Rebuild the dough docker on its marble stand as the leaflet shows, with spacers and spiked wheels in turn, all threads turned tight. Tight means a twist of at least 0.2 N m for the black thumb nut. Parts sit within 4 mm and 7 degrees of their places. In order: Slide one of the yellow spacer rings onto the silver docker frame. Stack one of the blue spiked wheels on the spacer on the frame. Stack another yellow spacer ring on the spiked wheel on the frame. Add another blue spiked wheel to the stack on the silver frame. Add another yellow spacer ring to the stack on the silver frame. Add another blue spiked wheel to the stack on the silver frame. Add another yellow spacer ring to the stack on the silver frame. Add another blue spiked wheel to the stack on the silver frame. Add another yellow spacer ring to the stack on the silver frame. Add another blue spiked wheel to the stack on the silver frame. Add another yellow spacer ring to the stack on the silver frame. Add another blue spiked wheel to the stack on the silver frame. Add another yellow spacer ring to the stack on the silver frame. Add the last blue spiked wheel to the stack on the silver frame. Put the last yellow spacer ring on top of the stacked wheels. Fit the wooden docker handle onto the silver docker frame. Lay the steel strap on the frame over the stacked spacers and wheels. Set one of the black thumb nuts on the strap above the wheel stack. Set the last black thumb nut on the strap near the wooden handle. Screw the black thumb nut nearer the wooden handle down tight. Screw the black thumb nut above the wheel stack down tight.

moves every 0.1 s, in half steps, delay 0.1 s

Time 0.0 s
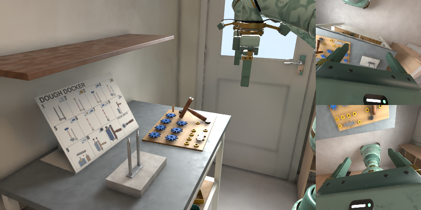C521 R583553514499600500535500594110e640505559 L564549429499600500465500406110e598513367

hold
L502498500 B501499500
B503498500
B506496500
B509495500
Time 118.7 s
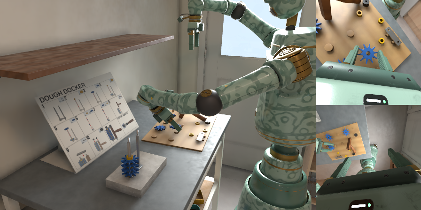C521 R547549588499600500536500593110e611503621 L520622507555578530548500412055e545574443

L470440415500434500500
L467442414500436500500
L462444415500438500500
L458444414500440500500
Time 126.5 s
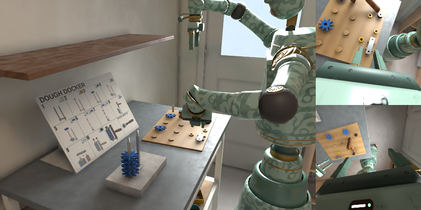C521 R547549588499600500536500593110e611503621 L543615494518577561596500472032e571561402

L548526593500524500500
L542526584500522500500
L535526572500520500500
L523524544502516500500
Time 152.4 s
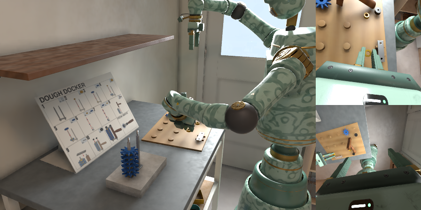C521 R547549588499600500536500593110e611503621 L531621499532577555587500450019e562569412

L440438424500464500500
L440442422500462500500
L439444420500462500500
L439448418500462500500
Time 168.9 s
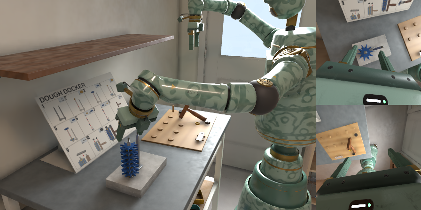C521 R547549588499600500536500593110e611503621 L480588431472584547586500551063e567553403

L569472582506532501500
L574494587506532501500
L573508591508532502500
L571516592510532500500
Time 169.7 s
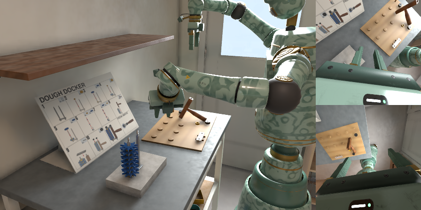C521 R547549588499600500536500593110e611503621 L507592468493577563600500510032e575551398

L556540595508528500500
L554540595506526499500
L554538595506526499500
L554538593504524499500
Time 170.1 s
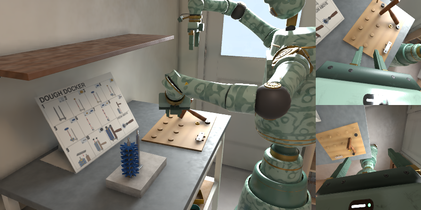C521 R547549588499600500536500593110e611503621 L518601488506575566600500491032e570557401

L555540591502524499500
L555536591502522500500e464534539
L555536591500522500500
L555534589498520500500
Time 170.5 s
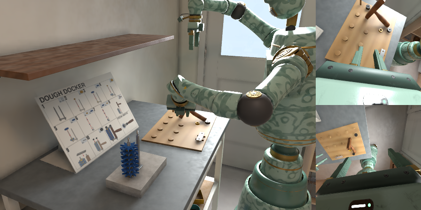C521 R547549588499600500536500593110e611503621 L528608505515574565597500477032e562565410

L557534589498520501500
L557534589498520501500
L558536587498520501500
L554536585498520501500
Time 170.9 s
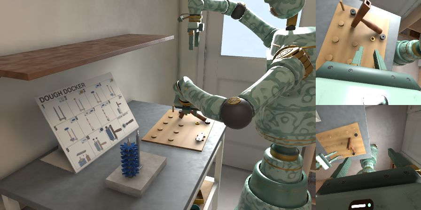C521 R547549588499600500536500593110e611503621 L540615523524576561593500463032e555573423

L550536577498518501500
L542534565498518501500
L528530539500514500500
L512522517500510500500
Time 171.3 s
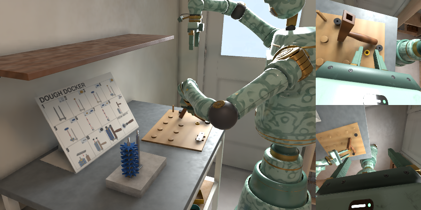C521 R547549588499600500536500593110e611503621 L549622537532577556587500451032e551580435

L505512503500506500500
hold
L500500500
hold
hold
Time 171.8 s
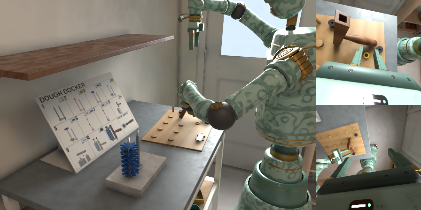C521 R547549588499600500536500593110e611503621 L549624538533577555586500449032e551581437

hold
L500508498
L500518498
L498528500
L498534500
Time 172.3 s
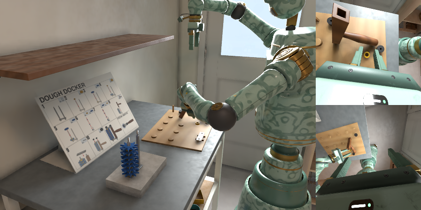C521 R547549588499600500536500593110e611503621 L549628537533577555586500449032e551582437

L500532500
L502522500
L500510500
hold
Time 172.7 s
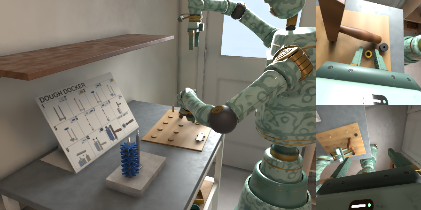C521 R547549588499600500536500593110e611503621 L549632538533576555586500449032e552585438

hold
L500502498500500500480
hold
hold
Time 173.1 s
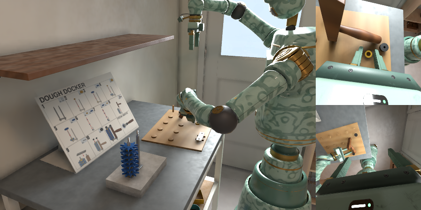C521 R547549588499600500536500593110e611503621 L549632537533576556586500449020e553585437

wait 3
L500492498500496500500
L496480493500490500500
L482460473500484502500
L468450452500480502500
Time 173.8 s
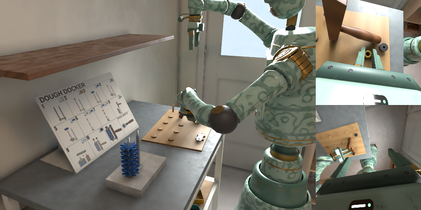C521 R547549588499600500536500593110e611503621 L548630536530576557588500453019e553582434

L457448430500478500500
L447450418500478498500
L443452411500478498500
L443454411500480500500
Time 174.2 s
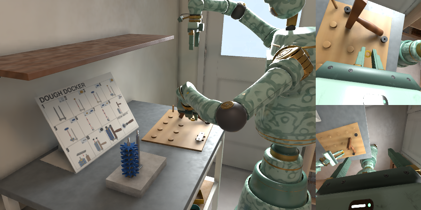C521 R547549588499600500536500593110e611503621 L538619521520576561595500468019e557572419

L443456411500480500500
L443456411500480500500
L441456408498480500500
L441458408498478500500
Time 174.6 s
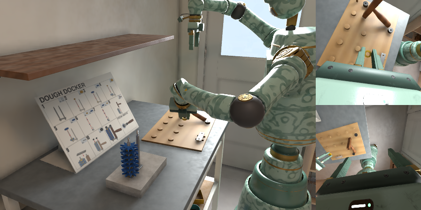C521 R547549588499600500536500593110e611503621 L526610502511576564598500482019e564563408

L441458410500478500500
L443460409500478500500
L441458408500478500500
L442460406500478500500
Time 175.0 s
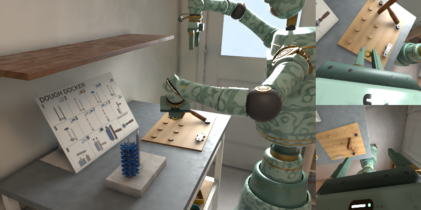C521 R547549588499600500536500593110e611503621 L513601483501577564600500498019e570556401

L440462406500476500500
L440464406500476500500
L437466407500474502500
L438468405498472501500
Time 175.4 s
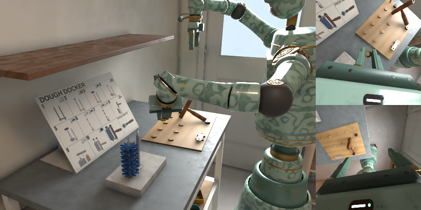C521 R547549588499600500536500593110e611503621 L499593461489576564598500517019e573552399

L436470403498468500500
L436472405500466500500
L434478405500464502500
L434484405498462501500
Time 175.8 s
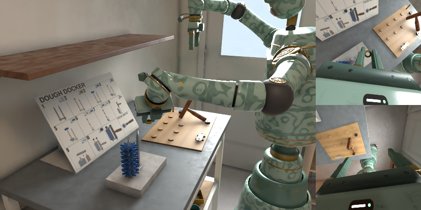C521 R547549588499600500536500593110e611503621 L485587441475576560592500540019e571552400

L442494415498464500500
L451506429498466501500
L469518458498476501500
L486520482498486501500
